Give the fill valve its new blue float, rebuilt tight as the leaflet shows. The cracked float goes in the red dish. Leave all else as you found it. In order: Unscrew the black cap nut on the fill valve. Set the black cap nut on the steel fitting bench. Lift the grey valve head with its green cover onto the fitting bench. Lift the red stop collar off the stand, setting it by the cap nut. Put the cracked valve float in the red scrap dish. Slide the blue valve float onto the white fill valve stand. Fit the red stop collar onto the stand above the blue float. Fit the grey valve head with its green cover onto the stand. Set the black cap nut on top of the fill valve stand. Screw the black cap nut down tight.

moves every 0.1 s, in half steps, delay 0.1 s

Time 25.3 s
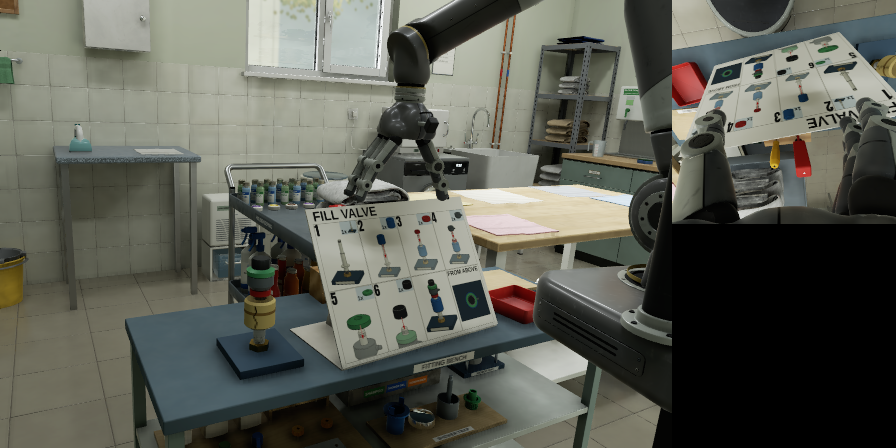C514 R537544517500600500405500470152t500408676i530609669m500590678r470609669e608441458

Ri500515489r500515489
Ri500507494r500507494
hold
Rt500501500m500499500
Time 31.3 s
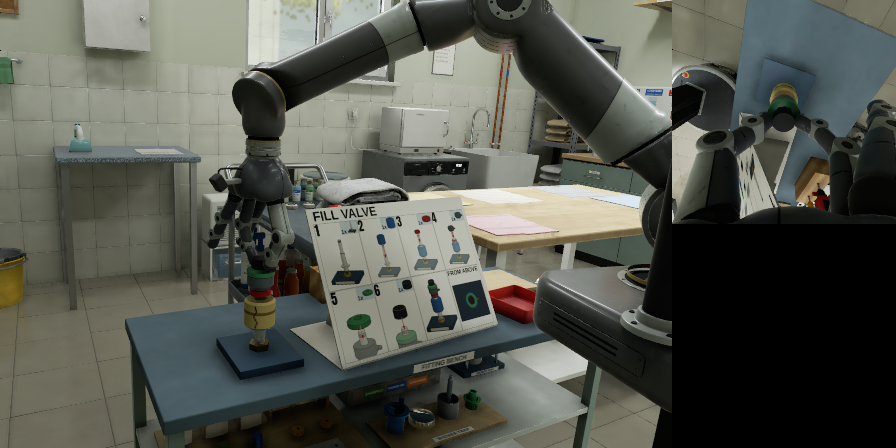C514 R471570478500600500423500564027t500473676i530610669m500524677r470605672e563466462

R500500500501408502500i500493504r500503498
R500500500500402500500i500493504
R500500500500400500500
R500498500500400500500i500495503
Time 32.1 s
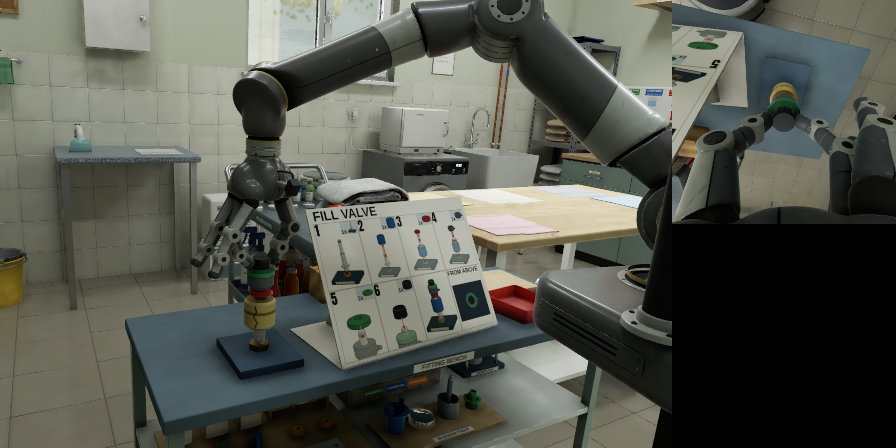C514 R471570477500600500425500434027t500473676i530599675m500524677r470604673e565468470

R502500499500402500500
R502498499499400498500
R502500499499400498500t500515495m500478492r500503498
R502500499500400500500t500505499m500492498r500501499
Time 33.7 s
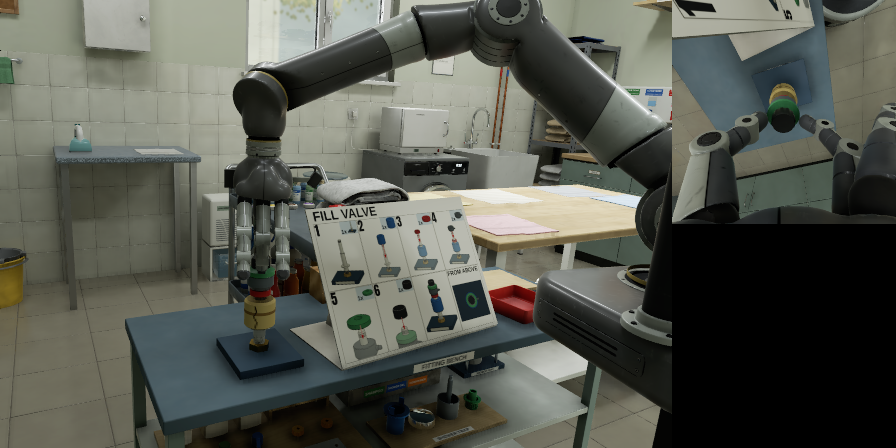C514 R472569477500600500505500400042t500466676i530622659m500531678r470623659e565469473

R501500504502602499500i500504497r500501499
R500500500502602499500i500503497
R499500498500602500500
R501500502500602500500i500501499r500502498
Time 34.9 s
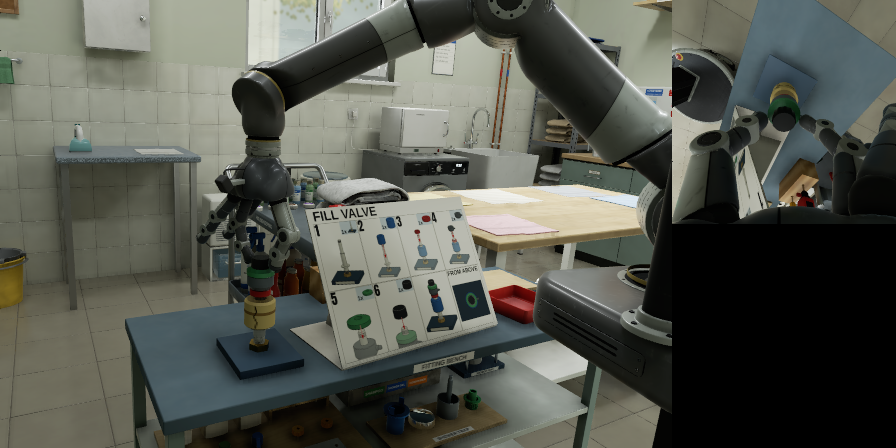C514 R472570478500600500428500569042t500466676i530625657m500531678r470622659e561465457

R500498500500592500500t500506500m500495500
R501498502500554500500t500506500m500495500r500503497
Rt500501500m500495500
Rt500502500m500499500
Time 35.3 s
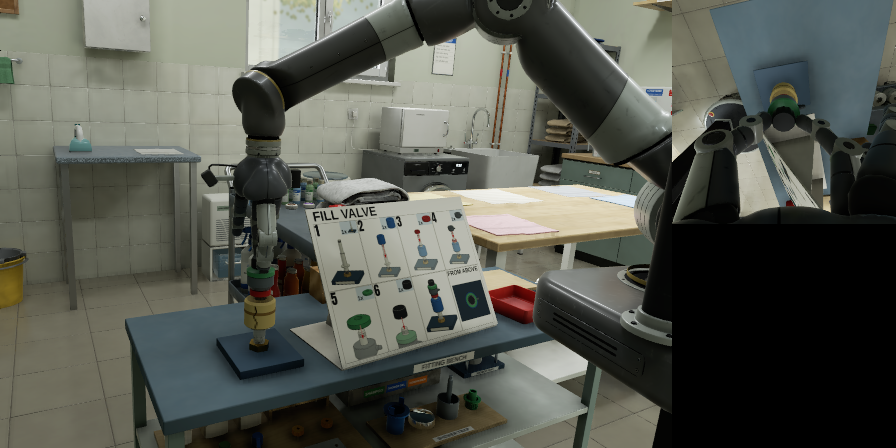C514 R472569478500600500474500597031t500471677i530625657m500526678r470621660e560464453

Rt500506498i500498502m500493498r500502498
Rt500511496i500493506m500487495r500499501
R500498500500490500500t500514495m500483493r500495504
R500498500500452500500i500492506r500493506
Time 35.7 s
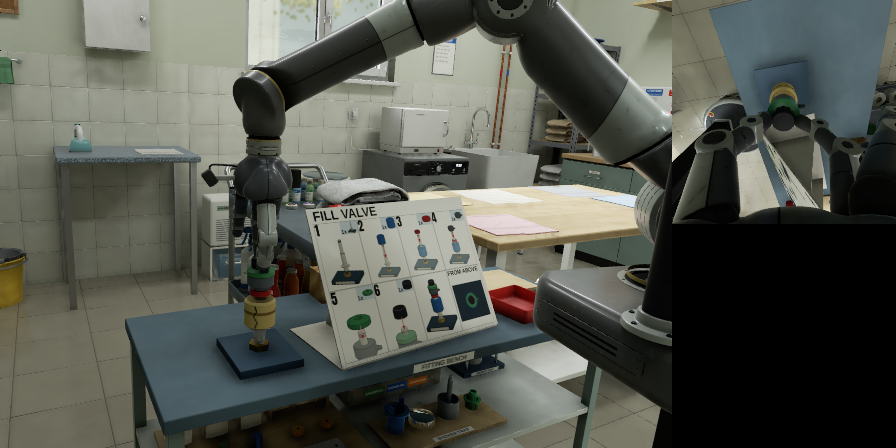C514 R472569478500600500472500596029t500472676i530621660m500524678r470619662e560464453

R500498500500414500500t500511497i500492506m500486496r500492506
R500498500500400500500t500510497i500492506m500488496r500493505
R500498500500398500500t500512496i500492505m500485495r500495503
R500498500500398500500t500513496i500492505m500483494
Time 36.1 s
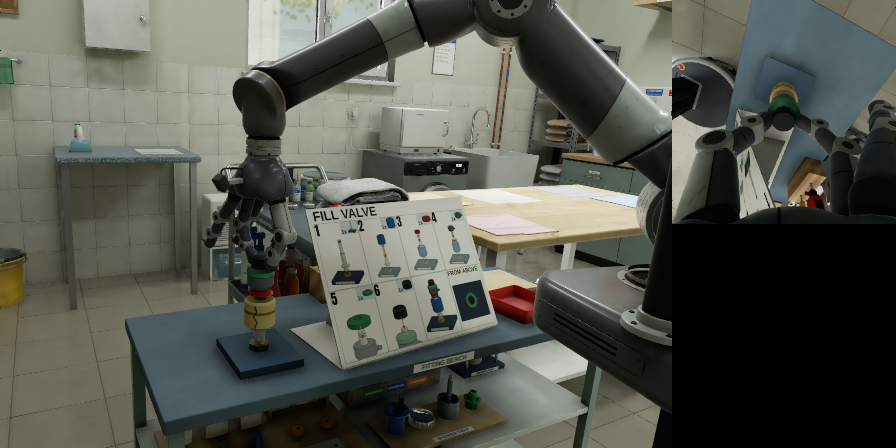C514 R472569478500600501415499552028t500473676i530611668m500524678r470607671e562465458

R499498498500398500500i500492505r500501499
R501498497500396500500i500492505
R501498497499398498500i500492505
R502498499499398498500
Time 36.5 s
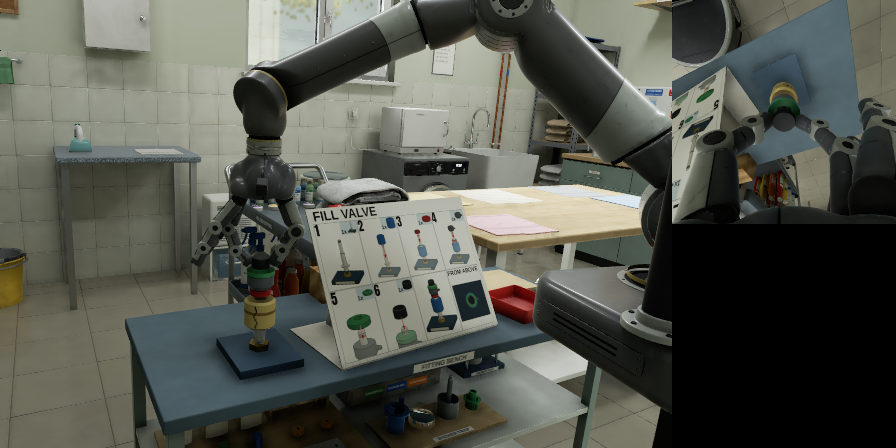C514 R471569478500600500403500476028t500473676i530601674m500525678r470603673e563466463

R502498499500398500500
R502498499500398500500
R502498499499398498500i500500499m500482494
R502498499499398498500
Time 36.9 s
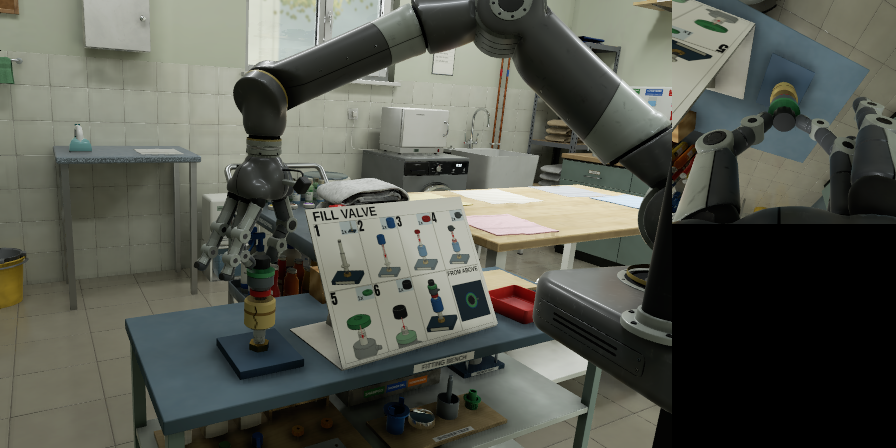C514 R471569478500600500441500419028t500473676i530598676m500525678r470603673e564467467

R504498499500398500500
R504498499500398500500t500507498i500500501m500490497r500503498
R504498499500396500500t500501500i500500501m500499500r500501500
R504498499500414500500t500499500m500501500
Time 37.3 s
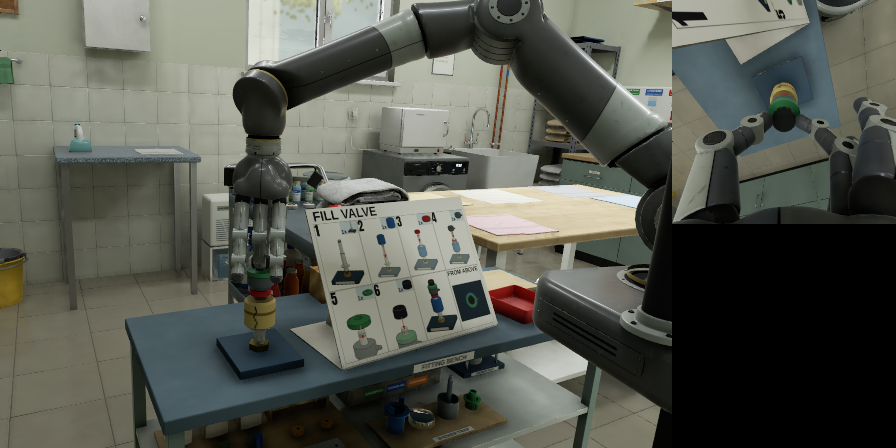C514 R471569477500600500517500401029t500473676i530599675m500525678r470602674e565468472

R504498499500456500500t500498500m500503500
R500500500500488500500t500497500m500504500
R500500500t500495500i500506496m500505500r500505497
Rt500495499i500513492r500513491
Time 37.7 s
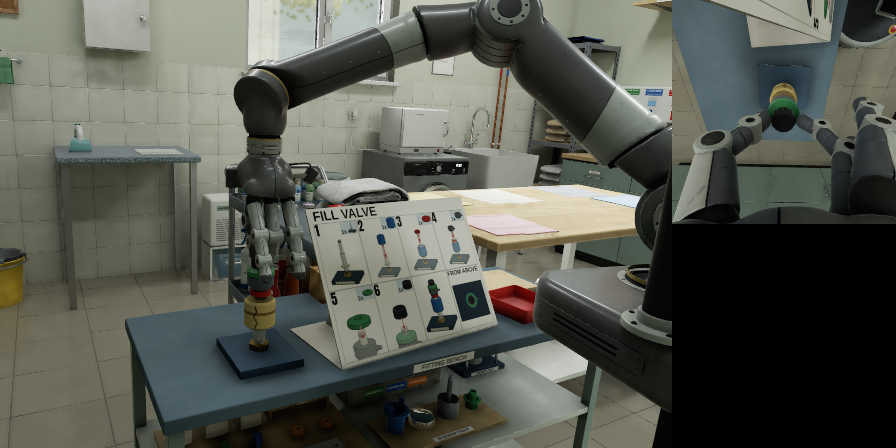C514 R472569477500600500546500411036t500469676i530599675m500529678r470604673e566469474

Rt500497500i500515491r500511492
R500500500500504500500i500516489r500514489
R500500500500536500500i500513490
R500500500500576500500i500509492
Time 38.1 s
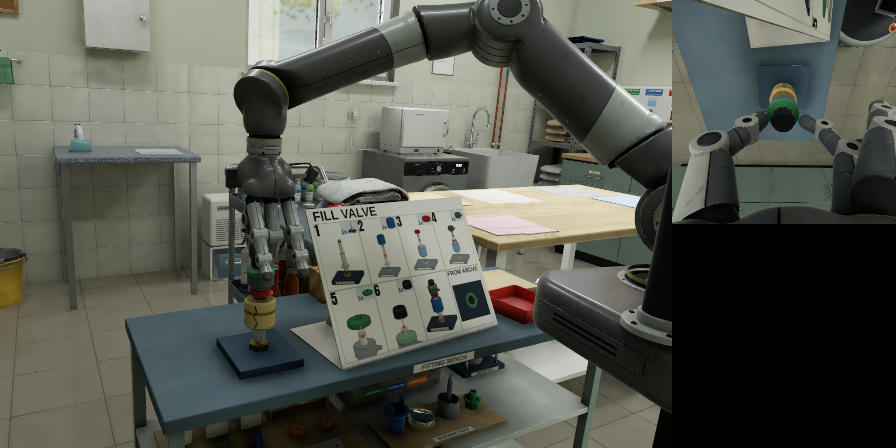C514 R472569477500600500535500406041t500466676i530617663m500531678r470617664e566469473

R499500498500598500500i500507494r500508493
R500500500500602500500r500505496
R501498502500602500500i500503498r500505496
R501498502500602500500
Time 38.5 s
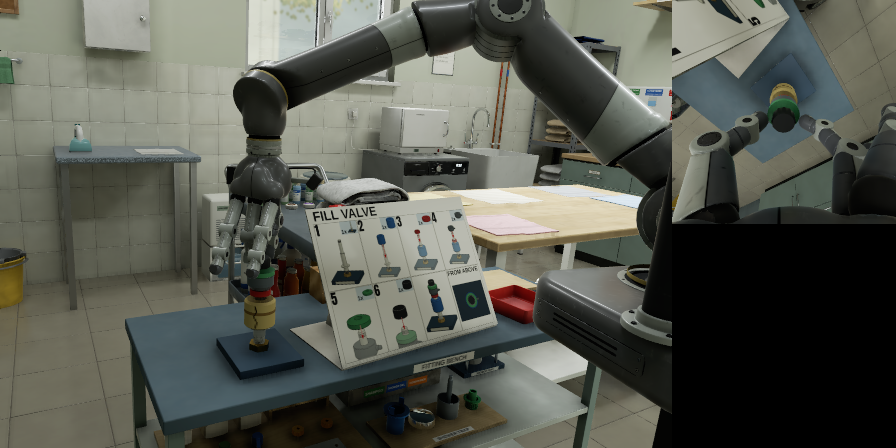C514 R472569478500600500459500409041t500466676i530624657m500531678r470623658e565467469

R500500500500602500500
R500500500500602500500
R500498500500602500500
R500498500500602500500
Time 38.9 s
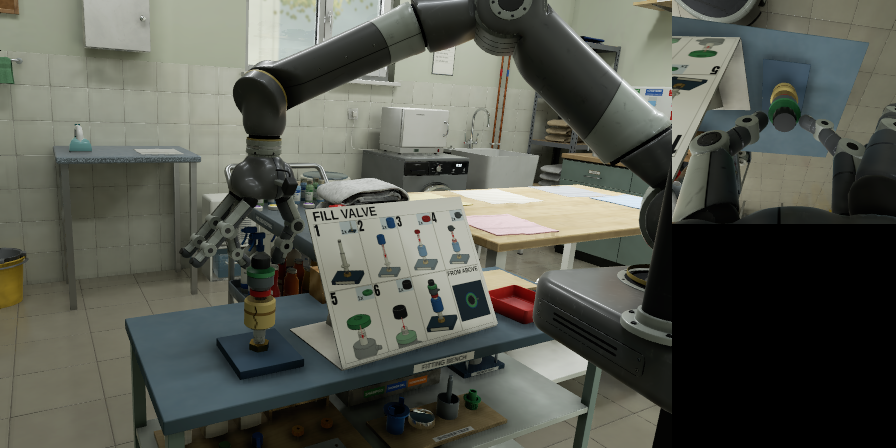C514 R472569478500600500406500466041t500466676i530625657m500531678r470623659e563466464

R500500500500602500500
R500500500500602500500
R502500499500602500500
R502498499500602500500
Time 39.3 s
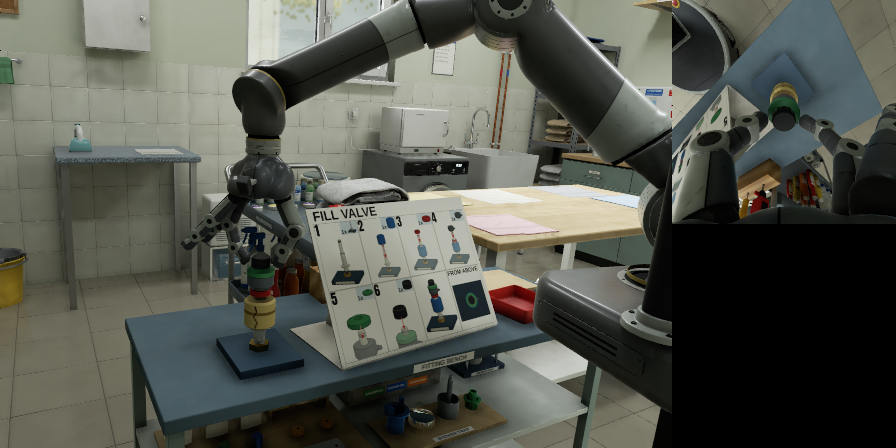C514 R472569478500600500410500543041t500466676i530625657m500531678r470623659e562465458

R501498502500602500500t500506500m500495500
R501500502500602500500
R500500500500594500500t500506500m500495500
R500498500501558502500t500506500m500495500
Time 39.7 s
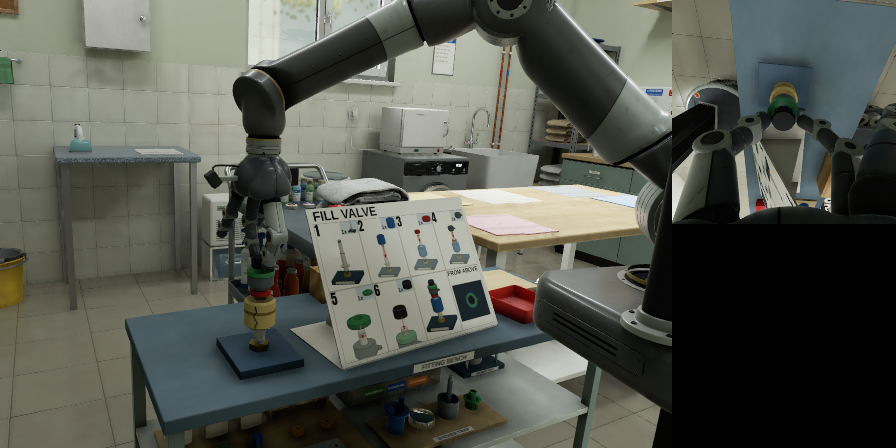C514 R472569478500600500466500594032t500471676i530625657m500527678r470623659e561465453

Rt500501500m500495500
R503500501500502500500t500503499m500497499
Rt500507497i500498502m500491497r500499500
Rt500512496i500494506m500485495r500495504
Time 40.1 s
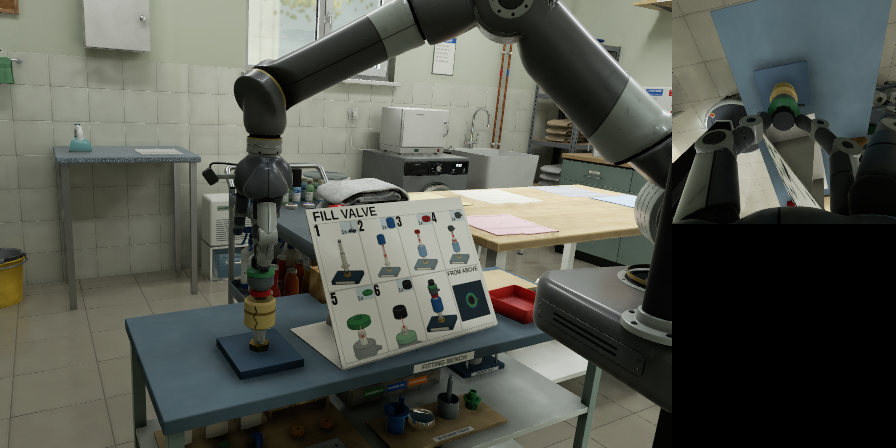C514 R472569478500600500474500597030t500472676i530624657m500525678r470622659e561464453

R500500500500492500500t500513496i500491507m500483494r500492507
R500500500500454500500t500513496i500492507m500482494r500493505
R500498500500416500500i500492506r500494504
R500498500500400500500i500492506r500495503
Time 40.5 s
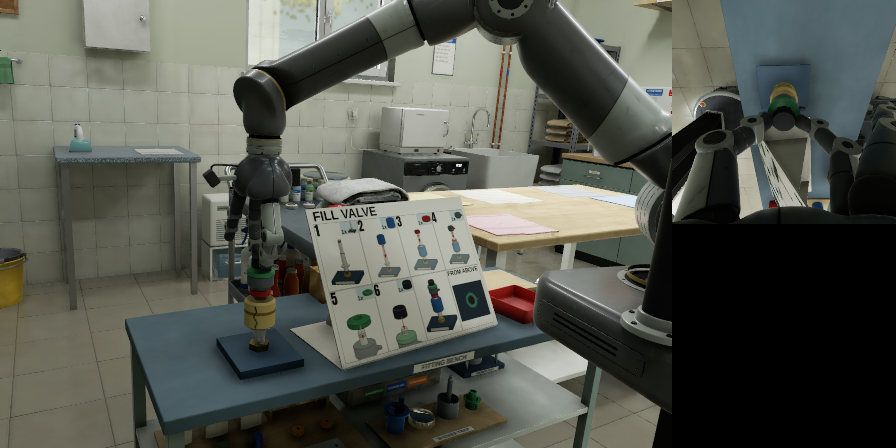C514 R472569478500600500452500587028t500473676i530616664m500525678r470613667e561464454

R500498500500398500500i500492505r500492505
R500498500500398500500i500492505r500492505
R500500500500396500500i500493504r500492504
R501500497500396500500i500493504r500495503
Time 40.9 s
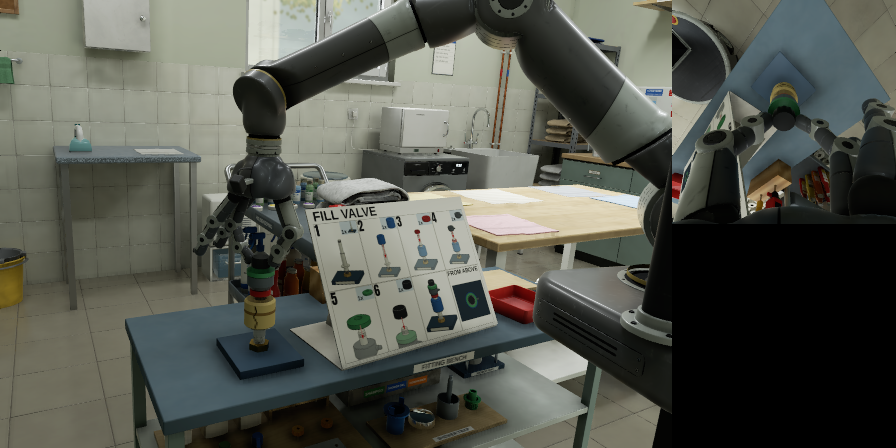C514 R472569478500600500404500527028t500473676i530606671m500525678r470604672e562465459

R501498497500398500500i500494503r500496502
R502500499500398500500i500495502r500495502
R502500499500398500500i500496502r500497501
R502498499499398498500i500496502r500497501
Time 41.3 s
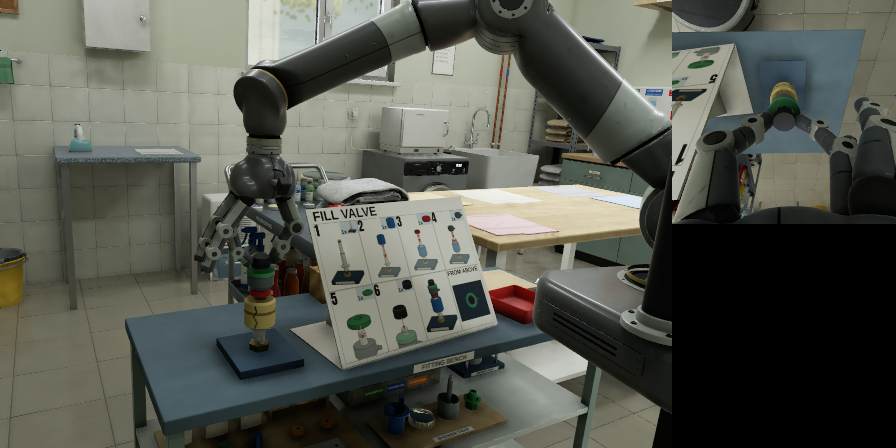C514 R471569478499600500419499441028t500473676i530599675m500525678r470597675e564466465

R504500499501398497500i500496502r500497501
R504500499500398500500
R504498499500398500500
R504500499500398500500t500507498m500489497r500500501
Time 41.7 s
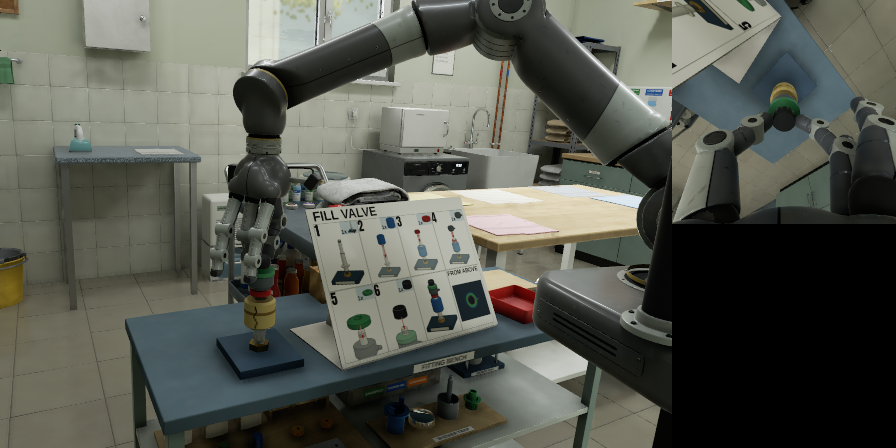C514 R471569477499600500475500403028t500473676i530595676m500525678r470595676e565467469

R504500499500398500500t500501500i500501500m500498500r500501500
R504500499502410499500t500499500m500501500
R502500499502450499500t500498500m500503500
Rt500497500m500504500
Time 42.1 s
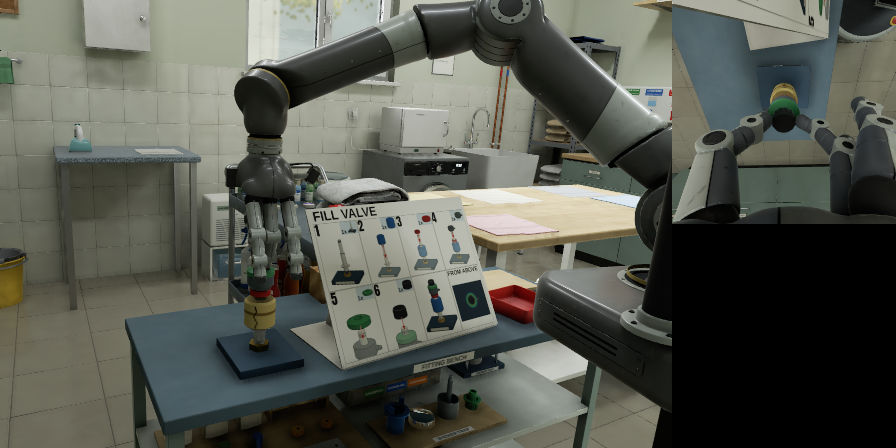C514 R472569477500600500545501411032t500471676i530596676m500526678r470595676e566469474

R500500500t500495500i500505497m500505500r500506497
Rt500495500i500514492r500516491
Ri500516490r500522486
Rt500499500i500516490r500519487
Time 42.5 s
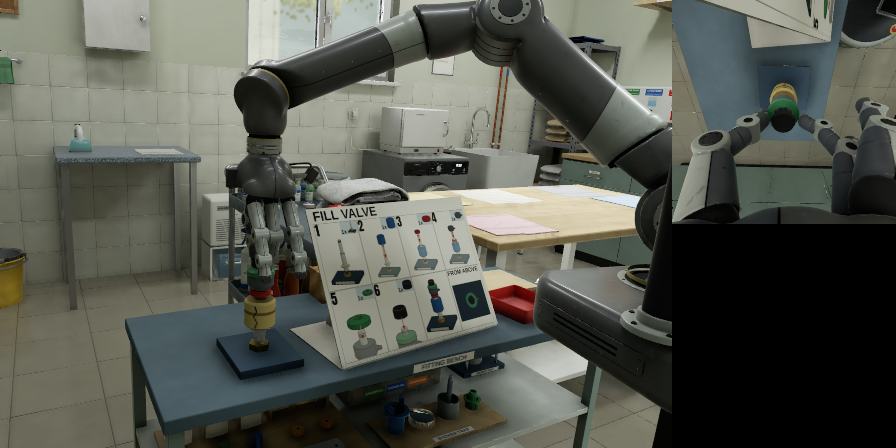C514 R472569477500600500545500411041t500466676i530607670m500531678r470609669e566469474

R500500500500532500500i500515489r500514490
R500500500500574500500i500512491r500509493
R500498500500596500500i500508493
R500498500500602500500
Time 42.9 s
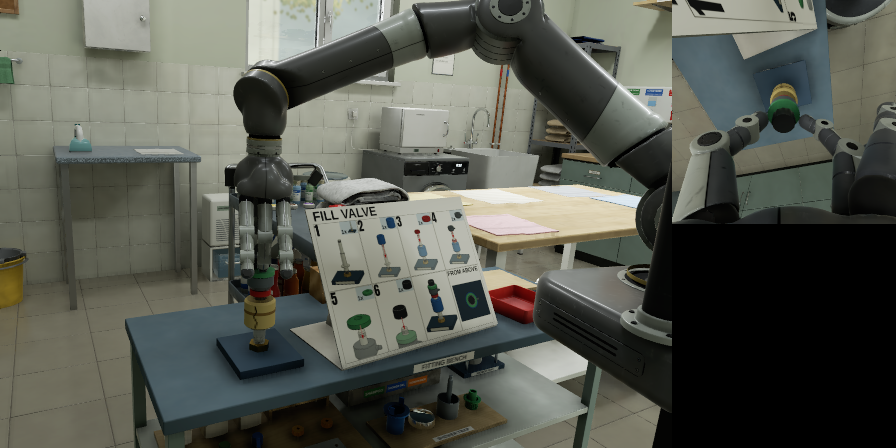C514 R472569477500600500510500400041t500466676i530622660m500531678r470623658e566468472

R500498500500604500500r500503497
R500500500500602500500i500503497
R500500500500602500500i500503497
R500500500500602500500
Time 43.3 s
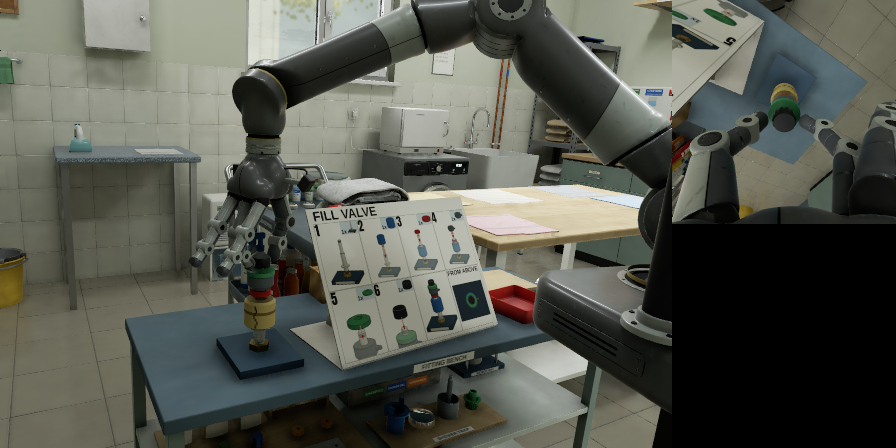C514 R472569477500600500428500431041t500466676i530620661m500531678r470622659e564467466

R500498500501602502500
R500498500501602502500i500503497
R503500501500602500500
R501500502498602501500i500503497
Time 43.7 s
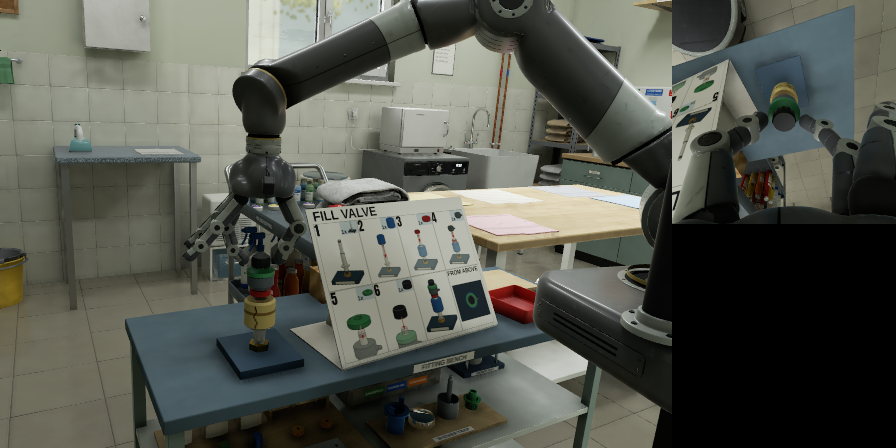C514 R472569478500600501400500493041t500466676i530619662m500531678r470622659e563465462

R500500500500602500500i500503497
R502498499500602500500i500503497
R502498499501602502500t500505500i500508493m500495500r500502498
R501500502500602500500t500506500m500494500
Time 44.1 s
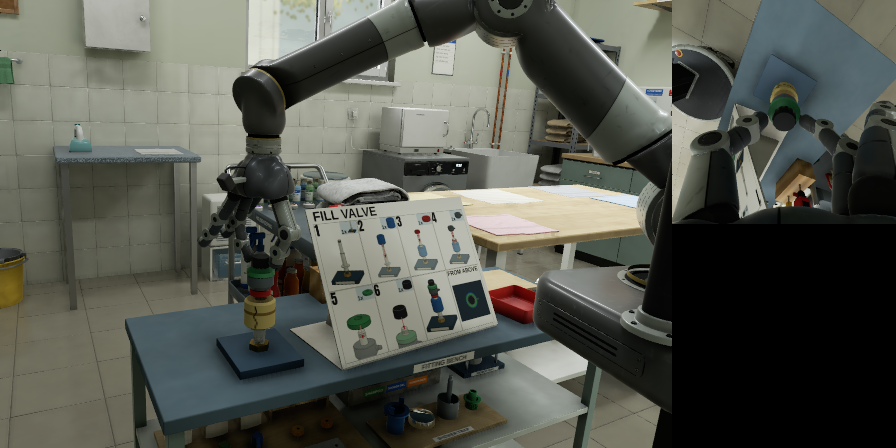C514 R472569478500600500432500574040t500467676i530617664m500531678r470622659e562464456

R501500502500596500500t500506500i500508493
R500500500500560500500t500506500m500494500r500503497
R502498499500522500500t500501500m500494500
Rt500503499m500496499
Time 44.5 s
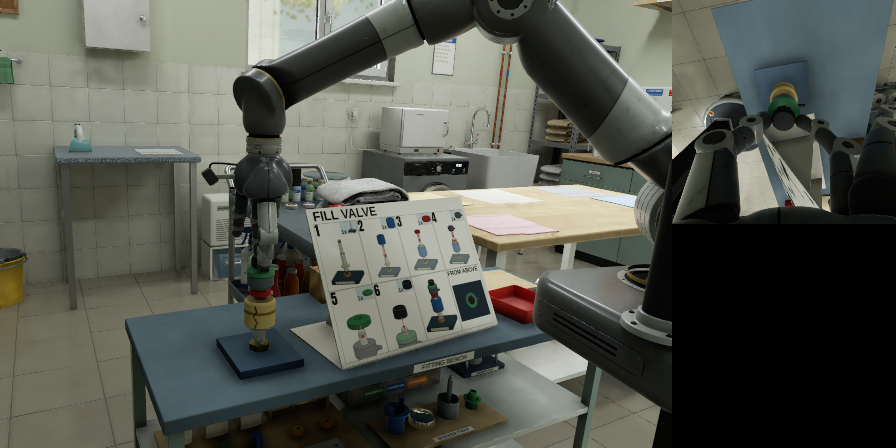C514 R472569478500600500473500596031t500472677i530622660m500526679r470621660e561464453

R500500500t500507497i500501499m500490496r500501499
Rt500510497i500496503m500487495r500497502
R500500500501494502500t500507498i500492506m500492497r500493505
R500500500501460502500i500492506r500493505
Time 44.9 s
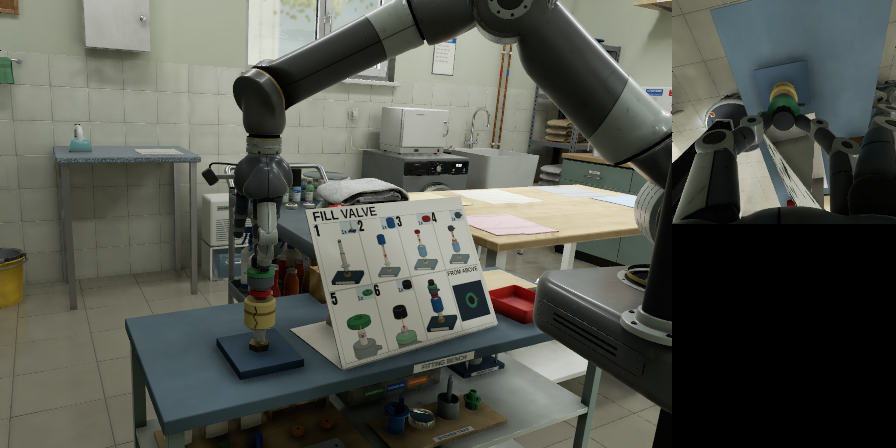C514 R472569478500600500473500596028t500472676i530618663m500524678r470617664e561464453

R500498500500420500500i500496503m500491497r500497502
R500500500499400498500t500508498i500499501m500489497r500499500
R500500500500396500500t500509497m500487495
R500498500500396500500t500510497i500500499m500485495r500502499
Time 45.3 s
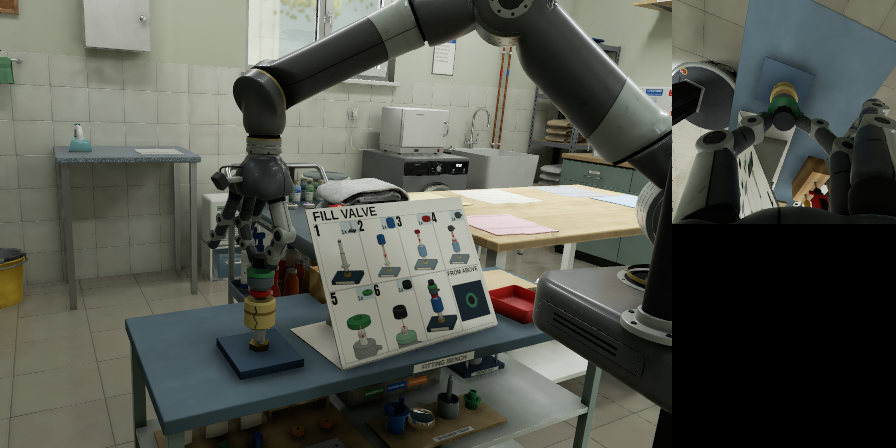C514 R472569478500600500423500564029t500473676i530608670m500525678r470605672e562464456

R501498497500398500500t500511496m500483494
R501498497500398500500t500511496m500481493
R501498497500398500500i500502498
R501498497500398500500r500501499
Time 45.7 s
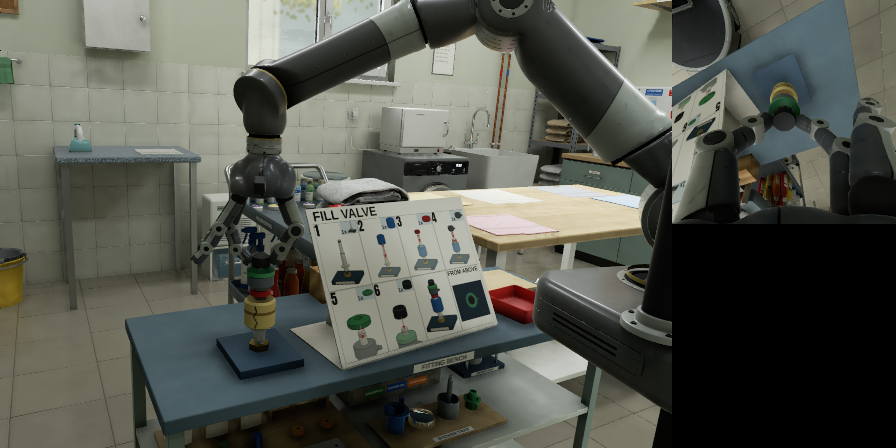C514 R471569478499600500402499480028t500474676i530603674m500525678r470607671e564465463

R501498497499398498500
R503498497499398498500
R504498499500398500500
R504498499500398500500
